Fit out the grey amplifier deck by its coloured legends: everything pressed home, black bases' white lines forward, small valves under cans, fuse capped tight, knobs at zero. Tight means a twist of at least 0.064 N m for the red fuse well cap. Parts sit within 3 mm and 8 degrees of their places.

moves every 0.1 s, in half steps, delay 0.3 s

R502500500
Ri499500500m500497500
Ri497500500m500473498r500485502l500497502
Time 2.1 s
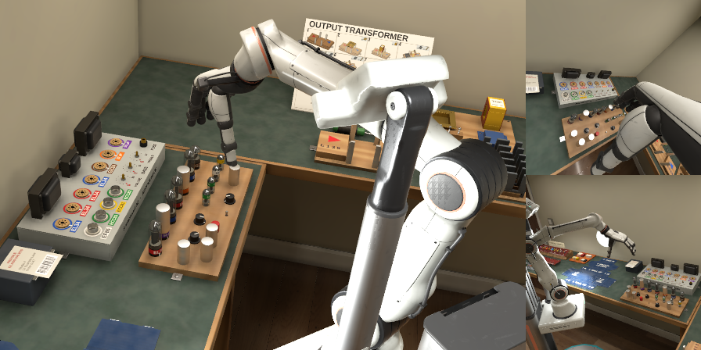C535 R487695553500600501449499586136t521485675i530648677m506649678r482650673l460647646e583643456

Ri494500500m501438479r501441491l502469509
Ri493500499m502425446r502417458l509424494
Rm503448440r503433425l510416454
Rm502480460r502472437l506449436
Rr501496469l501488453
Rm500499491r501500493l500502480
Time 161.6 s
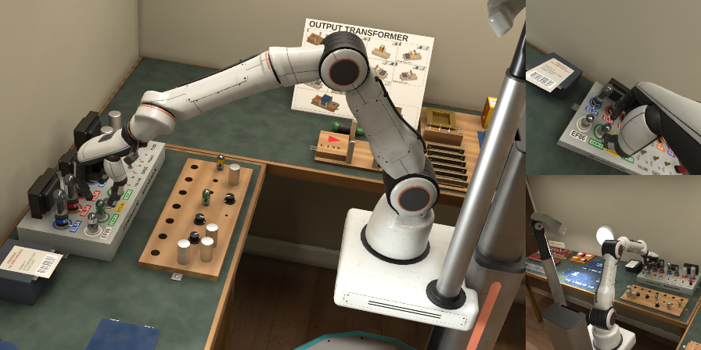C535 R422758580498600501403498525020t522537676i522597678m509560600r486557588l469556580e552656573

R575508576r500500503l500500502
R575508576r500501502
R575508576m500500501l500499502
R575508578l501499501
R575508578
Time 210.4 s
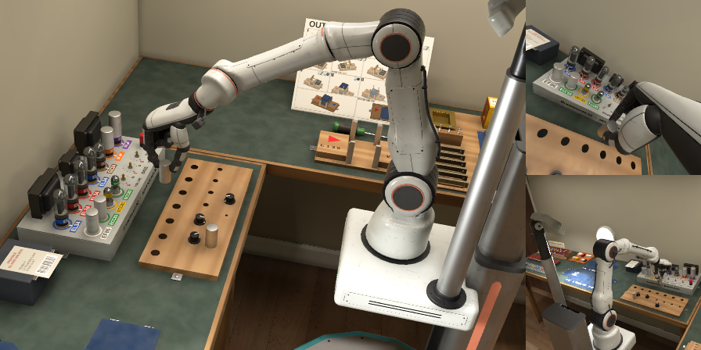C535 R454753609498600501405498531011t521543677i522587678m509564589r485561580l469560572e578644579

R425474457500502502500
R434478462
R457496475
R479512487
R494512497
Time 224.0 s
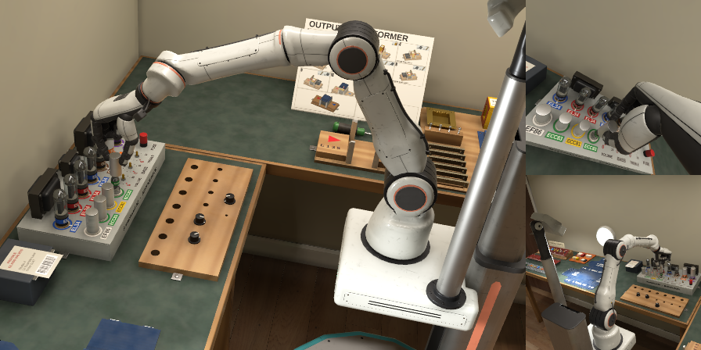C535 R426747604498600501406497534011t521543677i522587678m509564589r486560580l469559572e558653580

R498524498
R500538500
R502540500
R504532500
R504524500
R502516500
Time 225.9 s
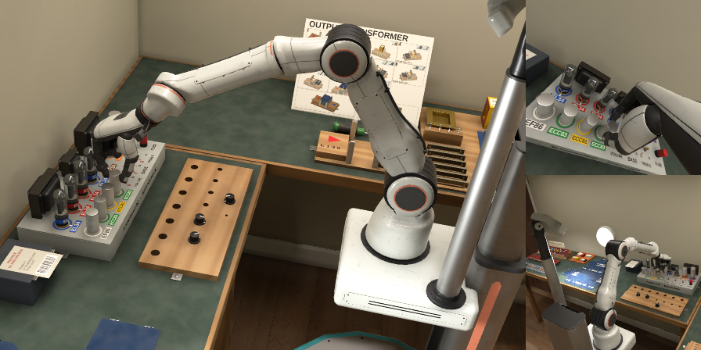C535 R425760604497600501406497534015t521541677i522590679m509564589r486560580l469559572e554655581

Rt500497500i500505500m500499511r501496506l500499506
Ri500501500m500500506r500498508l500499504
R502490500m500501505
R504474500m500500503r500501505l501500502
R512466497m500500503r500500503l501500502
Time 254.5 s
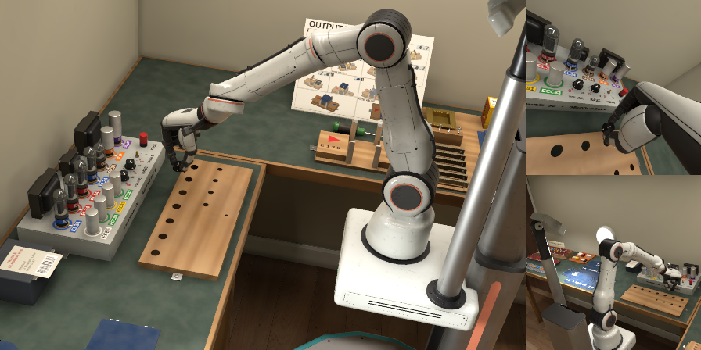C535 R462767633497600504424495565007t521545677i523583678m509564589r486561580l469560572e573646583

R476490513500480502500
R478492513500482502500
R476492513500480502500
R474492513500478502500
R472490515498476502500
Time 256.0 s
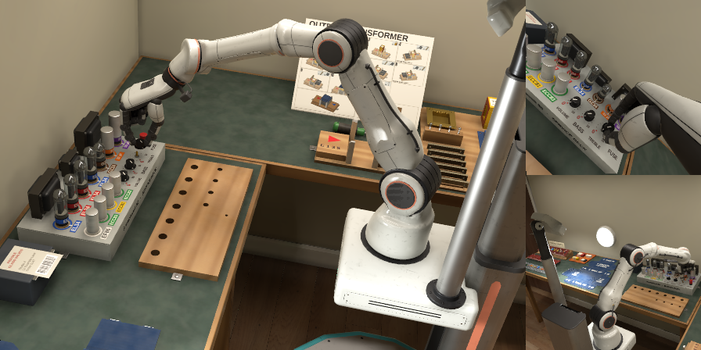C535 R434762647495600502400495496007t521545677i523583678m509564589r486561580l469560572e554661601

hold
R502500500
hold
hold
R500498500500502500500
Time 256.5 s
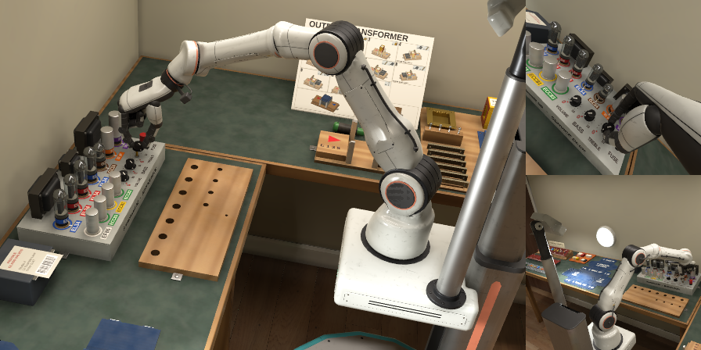C535 R434763647494600501400494493007t521545677i523583678m509564589r486561580l469560572e552663603

R500498500500506500500
R498500498502506500500
R498502498502506500500
R498506498
R500510498500502500500
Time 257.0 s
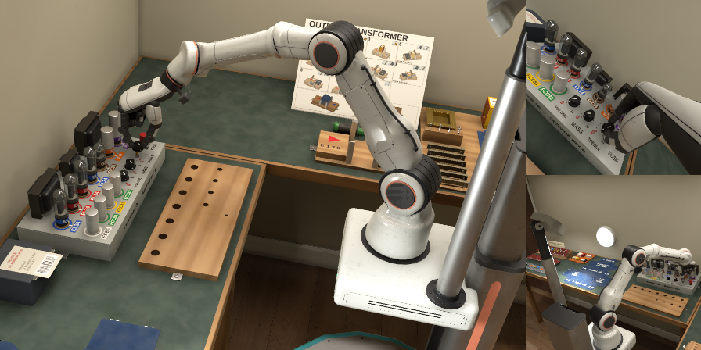C535 R433764647494600501400494496007t521545677i523583678m509564589r486561580l469560572e552663603

R502512498
R502512500
R502508500
hold
hold
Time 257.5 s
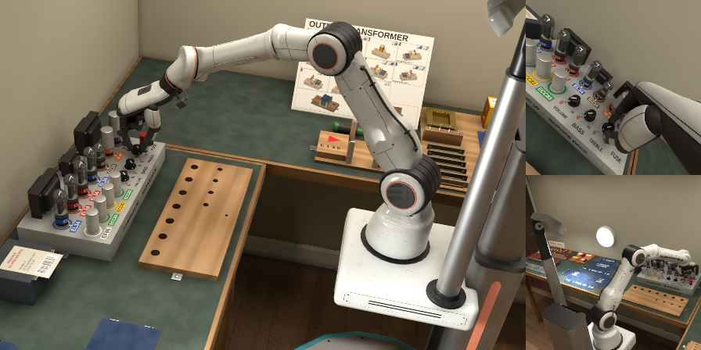C535 R433767647494600501400494499007t521545677i523583678m509564589r486561580l469560572e551664603

R502500498
R502510498t503523493i503478492
R502518498t503524492i503477491
R502524500
R504528500
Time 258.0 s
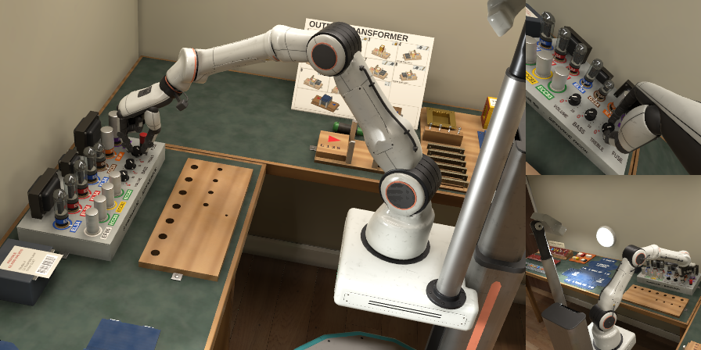C535 R433768647494600502400494499007t521545677i523583678m509564589r486561580l469560572e551664603

R504536498
R504542498
hold
R502540498
hold
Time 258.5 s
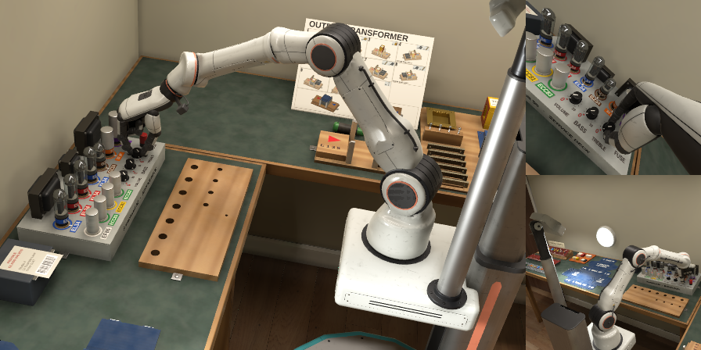C535 R433770647493600502400493499006t522546676i523582678m509564589r486561580l469560572e550665603

hold
R504526500
R504510500
R502498500
R502488500
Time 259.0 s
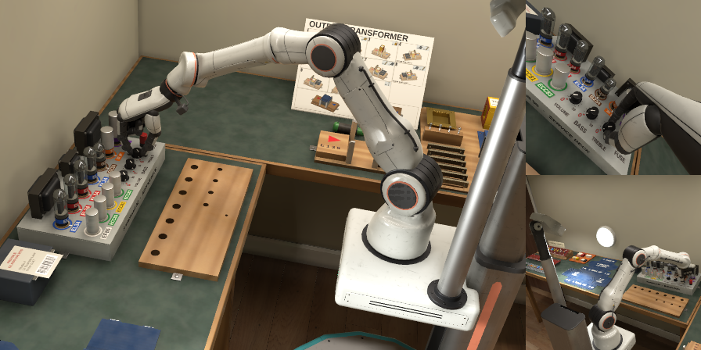C535 R433770647493600502400493499006t522546676i522582678m509564589r486561580l469560572e550665603

R504488500
R504488500
hold
hold
R502490500t501512497i502488496
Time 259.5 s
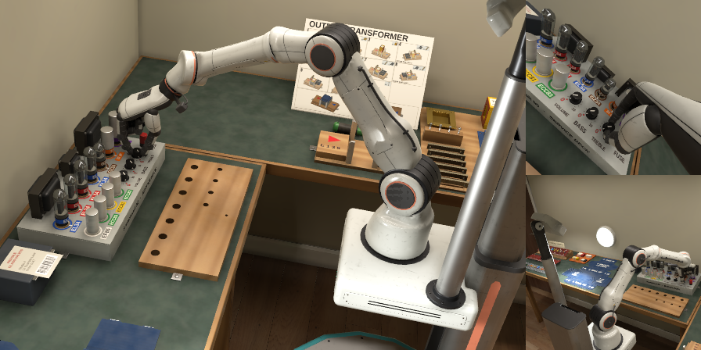C535 R433769647494600501400494499006t522546676i522583678m509564589r486561580l469560572e551664603

R502492500t500499500i500499500
Ri500501500
R502496500t500499500i500501500
Rt500499499i500501499
Rt500498499i500502499
R502484498t500491500i499511499m500497504r500497504l501497503
R506466499500502500500i499511500m500499505r500496505l500498504
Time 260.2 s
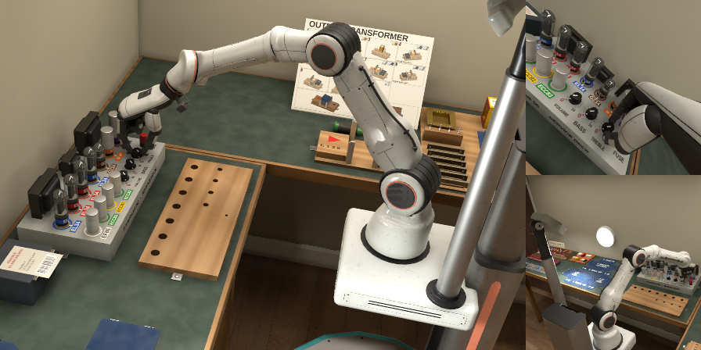C535 R433769647494600502400494499010t522543676i522585679m509564589r486561580l469560572e551664603

R526450501500506500500t500496501i499507501m500499511r500497509l501497508
R550448504500510498500t500501500i500501500r500499507l501500505
R572450507498514498500t500502500i500499500m500500504r500500506l501500503
R586456508498518496500m499500503r500500503l501500502
R594460509498520496500m499500503r500500503l500500502
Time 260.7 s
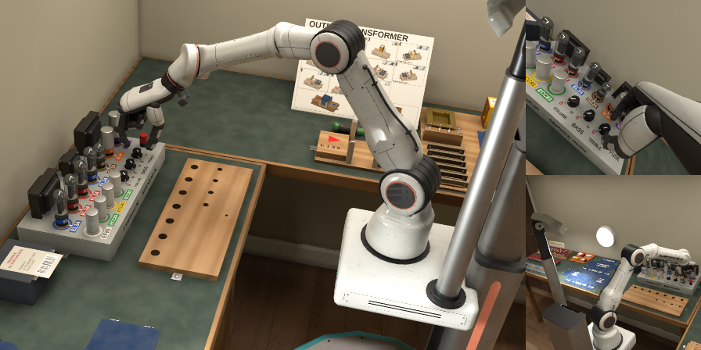C535 R435763647494600502400494501023t522535676i521597678m509562596r486557586l469557577e554661602

R594458509498520496500l500500502
R594458509499520494500m500500503r500500502l500500502
R590460509499518494500
R584464508499516494500l501499501
R572468507499514494500m500501501l501499501
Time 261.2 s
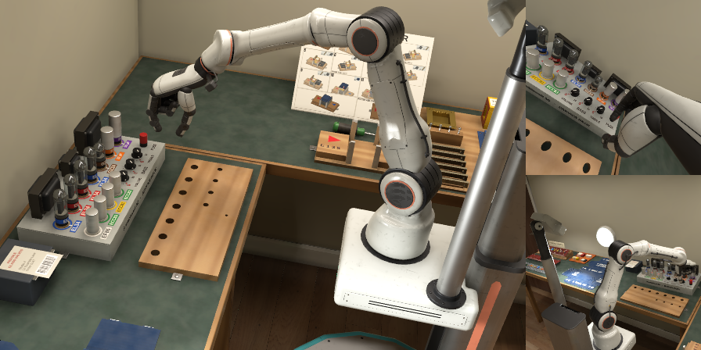C535 R458750650495600501402495518021t522537676i522597678m509561603r486557593l469557582e573648593

R556476505499512494500
R538486503498508496500
R520494502
hold
R502500500500500498500
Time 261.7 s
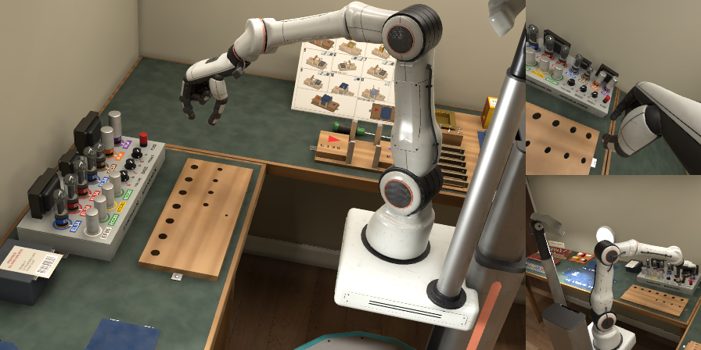C535 R478741652498600501405498532021t522537676i522596678m509562605r486557594l470555584e588642584

hold
hold
hold
hold
hold
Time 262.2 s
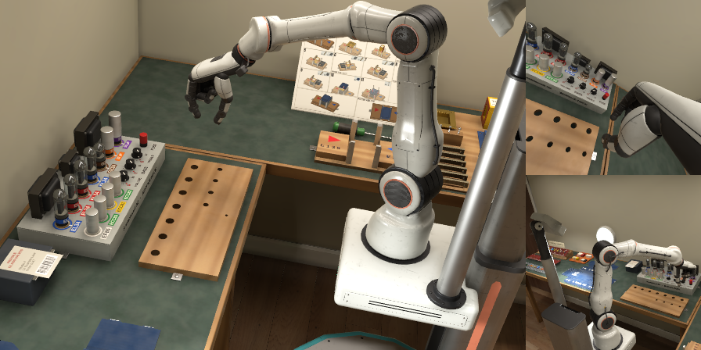C535 R480741652499600501406499534021t522537676i522596678m509562605r486557594l470555584e589642583

hold
hold
hold
hold
hold
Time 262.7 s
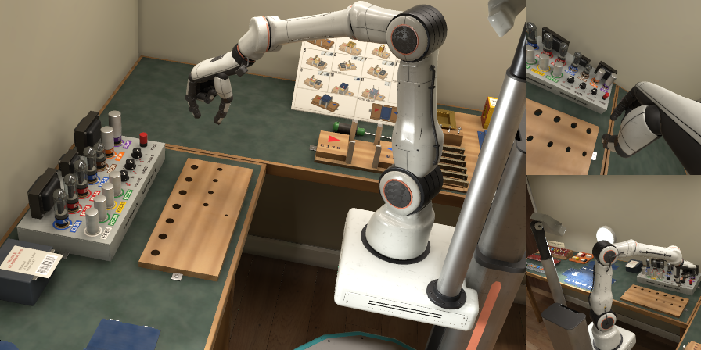C535 R480741652499600501406499534021t522537676i522596678m509562605r486557594l470555584e589642583

hold
hold
hold
hold
hold
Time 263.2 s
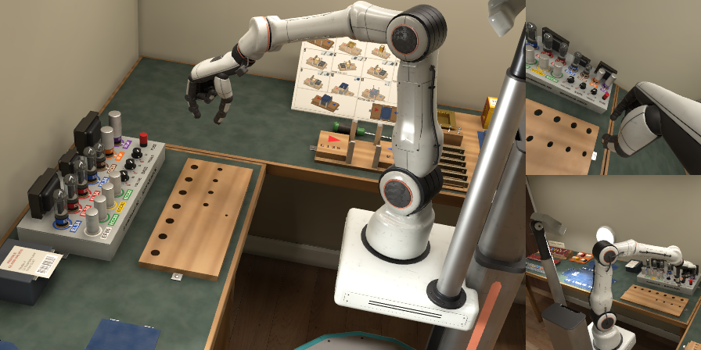C535 R480741652499600501406499534021t522537676i522596678m509562605r486557594l470555584e589642583

done
